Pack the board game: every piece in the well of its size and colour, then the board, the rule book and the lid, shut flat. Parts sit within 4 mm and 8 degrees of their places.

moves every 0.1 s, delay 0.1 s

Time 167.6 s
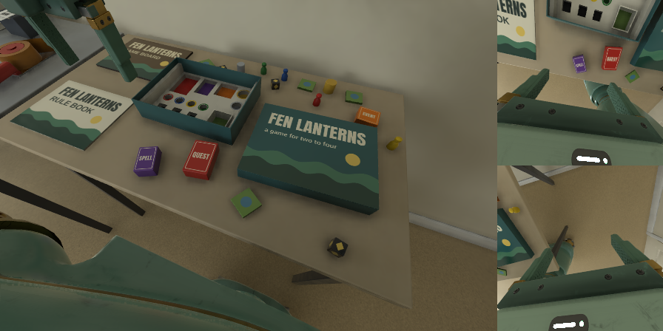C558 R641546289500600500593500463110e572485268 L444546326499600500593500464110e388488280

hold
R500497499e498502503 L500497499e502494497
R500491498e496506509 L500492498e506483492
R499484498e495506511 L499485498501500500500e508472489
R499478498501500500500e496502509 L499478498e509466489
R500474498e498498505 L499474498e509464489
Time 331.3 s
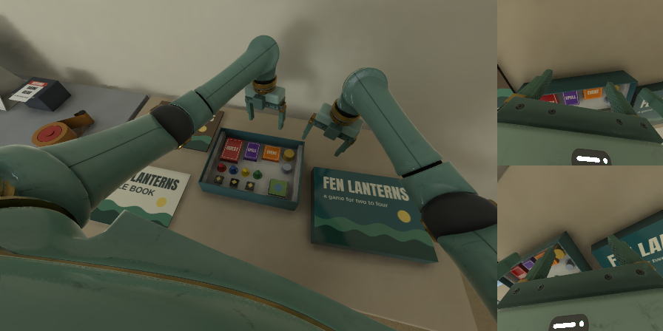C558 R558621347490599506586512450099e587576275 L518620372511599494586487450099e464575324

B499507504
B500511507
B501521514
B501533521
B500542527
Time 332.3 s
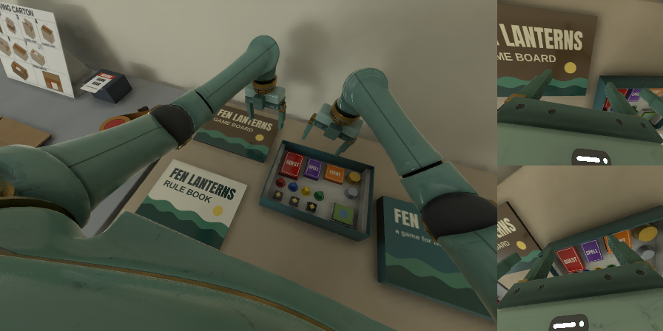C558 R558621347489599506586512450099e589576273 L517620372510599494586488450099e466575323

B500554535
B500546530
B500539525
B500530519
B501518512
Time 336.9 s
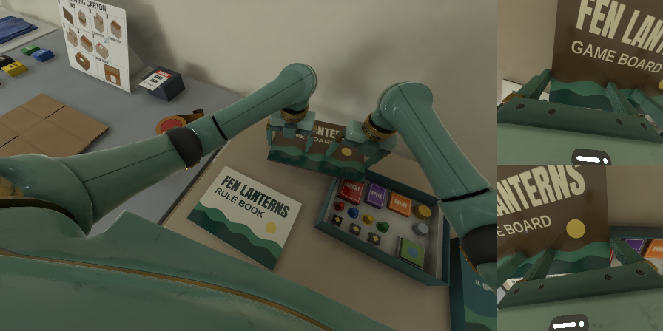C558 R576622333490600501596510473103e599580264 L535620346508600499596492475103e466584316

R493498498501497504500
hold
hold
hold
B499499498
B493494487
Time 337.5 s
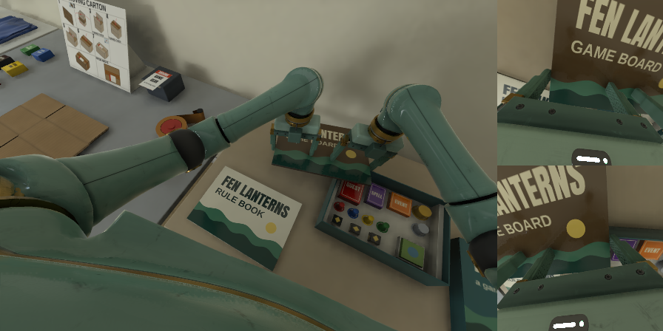C558 R578622331490600500597509476103e602580262 L536620343508600498597491477104e468584315

B484487470
B474480454
B468475443
R490497499 B466473439
B467474442
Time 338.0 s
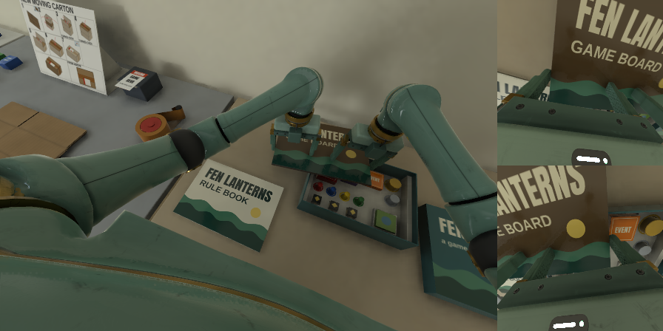C558 R578622331490600500597509476103e601580262 L536620343508600498597491477104e468584315

B473479452
B482485467
hold
hold
hold
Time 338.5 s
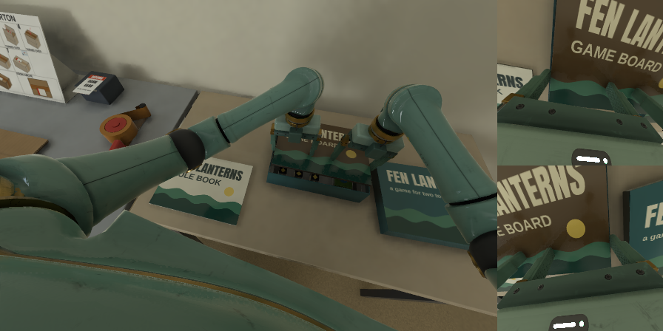C558 R578622332490599501597510476103e601580263 L536620343508600499597492477103e467584316

hold
hold
hold
hold
hold
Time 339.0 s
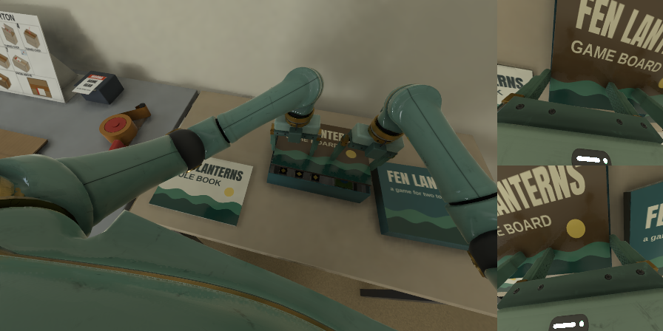C558 R578622331490600501597510476103e602580262 L536620343508600498597491477103e468584315

hold
R489499497503499504500 L507498491500499496500
R488502494504499503500 L507500488501499496500
R488503491504499503500 L507501485502500495500
R488503492504499503500 L507501486502500495500
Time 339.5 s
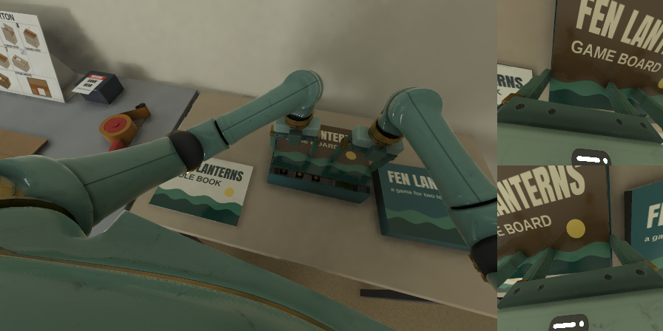C558 R578623330491600503597510476103e603581260 L536621341509600500597491477103e467585315

R488503495 L507502490
R488503499501499504500 L507503493499500497500
R489501502496499506500 L508501496494500498500
R490501503491499507500 L508498497489500499500
R493500503494499507500 L505497499491500498500
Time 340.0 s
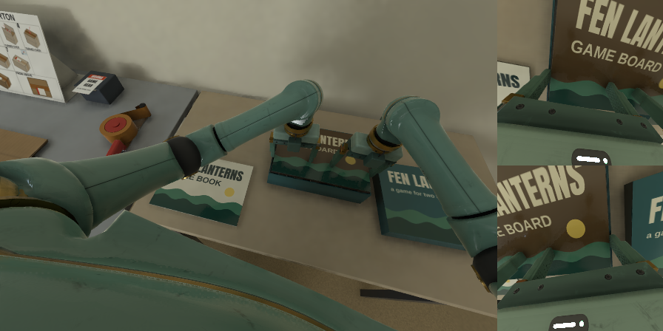C558 R578625328491600502597509476103e603582259 L536623339509600500597491477103e466587314

R497501501 L500497499
R500501499 L498497499
R500500498 L495497501
R495494498 L489494501500500500510
R486488497 L480490498
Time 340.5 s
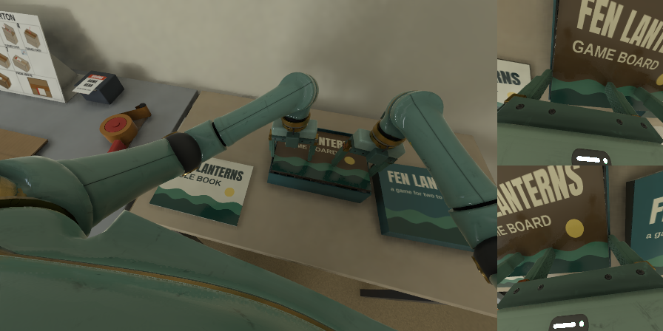C558 R578624328487599497596512476099e603580260 L535622339511599492597488478100e465586315

R465489494500500500500 L462491495501500500500
R446495492501500499500e485506508 L445496493501500500490e446509500
R435499491e478510510 L435500492e438508495
R434500490501500499500e474509512 L433501491501500500500e435504492
R436500490501500499500 L434501491e436499488
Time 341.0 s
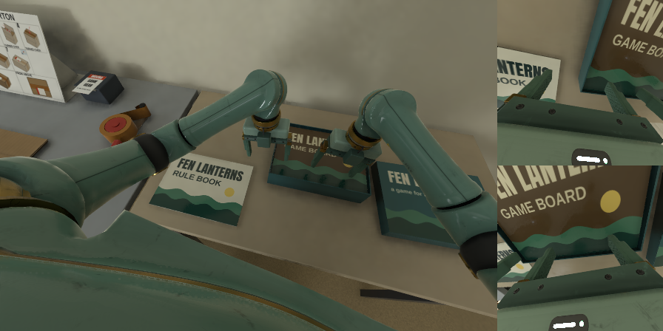C558 R558621325487599497596512476099e598582263 L514620336511599494597488478100e444589315

R435501490502500500500 L434501491e437496483
R434501490502500500500 L433501491500501501500e438493479
R435501490 L433501491501501501500e440490474
R435500490501500499500 L433501491e441486468
R435500490 L433501491501500502500e444482464
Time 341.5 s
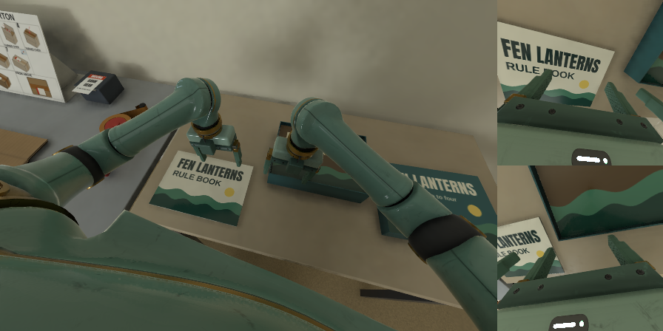C558 R524622319489599500596511476099e581584271 L479620331511599496597488477100e411587305

R434500490502500499500 L433501491e445478460
R438500491 L436501491501500501500e452474459
R451500493502500500500 L448500493e464477465
R466500495 L463500495501501501500
R483500497 L481500498
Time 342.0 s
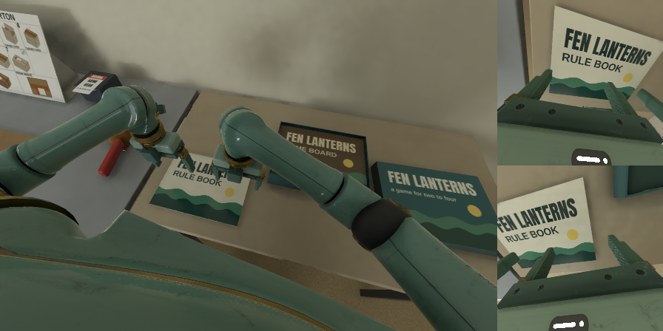C558 R493622315491600502597509476099e557583276 L448621327510599497597489476100e386576285

hold
hold
hold
hold
hold
L500500499
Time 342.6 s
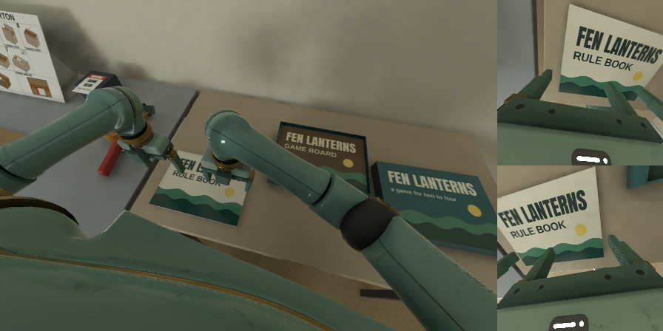C558 R488622314490600502597510476099e554583276 L443621327510600498596490475100e383574281

L501500498
hold
hold
hold
R501509500 L500509499
R501519499499501500500 L501519498
